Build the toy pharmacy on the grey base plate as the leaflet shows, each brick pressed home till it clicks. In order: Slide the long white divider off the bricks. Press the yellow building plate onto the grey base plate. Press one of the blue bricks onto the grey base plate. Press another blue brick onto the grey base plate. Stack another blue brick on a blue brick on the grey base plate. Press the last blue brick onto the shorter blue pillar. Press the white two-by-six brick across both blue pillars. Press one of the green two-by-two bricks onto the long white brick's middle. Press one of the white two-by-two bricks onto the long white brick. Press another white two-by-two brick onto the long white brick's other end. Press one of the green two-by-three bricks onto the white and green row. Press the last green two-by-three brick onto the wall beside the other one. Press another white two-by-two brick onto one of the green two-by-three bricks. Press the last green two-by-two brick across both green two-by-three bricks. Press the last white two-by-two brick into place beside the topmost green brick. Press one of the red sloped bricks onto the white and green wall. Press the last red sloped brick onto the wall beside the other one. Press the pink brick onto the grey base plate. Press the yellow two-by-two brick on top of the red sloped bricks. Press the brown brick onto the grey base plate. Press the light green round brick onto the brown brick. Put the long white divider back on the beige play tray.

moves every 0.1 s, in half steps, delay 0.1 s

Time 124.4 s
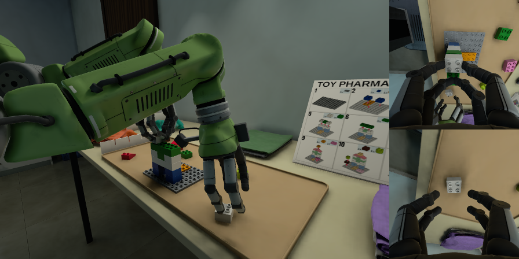C513 R517551328522597492535500594053t519465647i518534646m482535646r482465646e446505284 L476533373510599490570500571024t518519645i518478646m482495645r482504645e398496365

L499502496
L502502499
L501502502
L500500503
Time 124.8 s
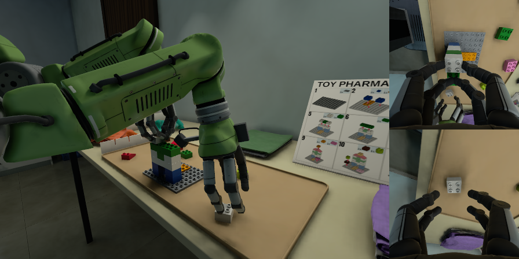C513 R517551328522597492535500594053t519465647i518534646m482535646r482465646e446505284 L476533373510599490570500571024t518519645i518478646m482495645r482504645e399496365

L497500502
L496502501
hold
L497506500
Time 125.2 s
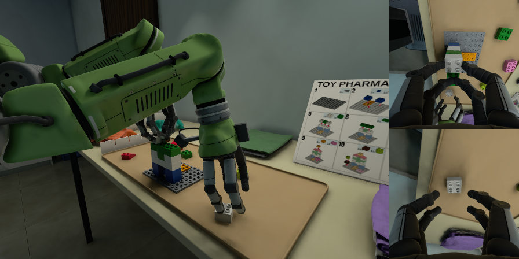C513 R517551327522597492535500594053t519465647i518534646m482535646r482465646e446505284 L476533373510599490570500571024t518519645i518478646m482495645r482504645e398496365

L497510500
L497514500
L497518500
L497516500
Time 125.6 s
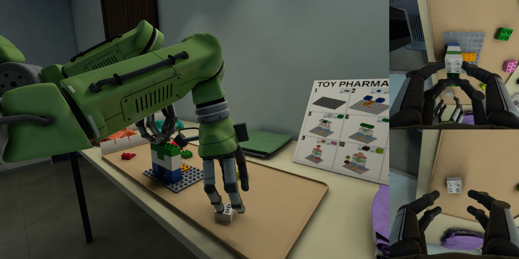C513 R517551327522597492535500594053t519465647i518534646m482535646r482465646e446505284 L476534373510599490570500571024t518519645i518478645m482495645r482504645e398496365

L497516500
hold
L497516500t500467482i500547472
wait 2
L497510500t500482493i500527490m500524487r500476486
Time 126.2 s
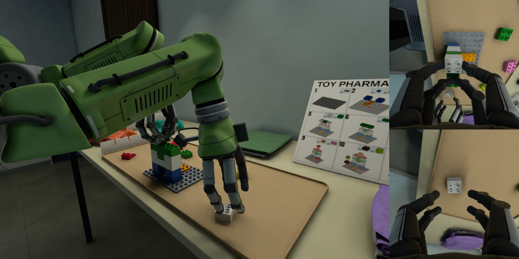C513 R517551327522597492535500594053t519465647i518534646m482535646r482465646e446505284 L476534373510599491570499571024t518518645i518478645m482495645r482504645e398496365

L497504500t500501500i500501500m500501500r500499500
L497502500i500500501m500499500r500501500
L497500500t500501500i500499500m500499499r500501499
Lt500501500i500499500m500499499r500501499
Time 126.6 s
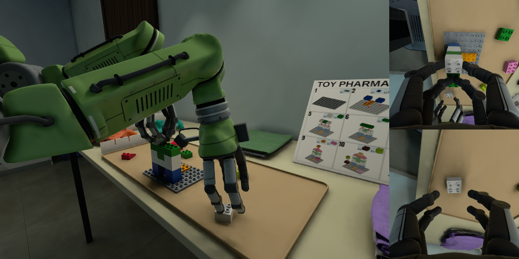C513 R517551328522597492535500594053t519465647i518534646m482535646r482465646e446506284 L476534373510599490570500571029t518521646i518476646m482493646r482507646e398496365

L499496498t500502500i500499500m500498500r500502500
L499490498t500509500i500492500m500487500r500512500
L498480501t500515501i500485500m500477501r500524501
L504468512500502500500t500514501m500477501r500524501
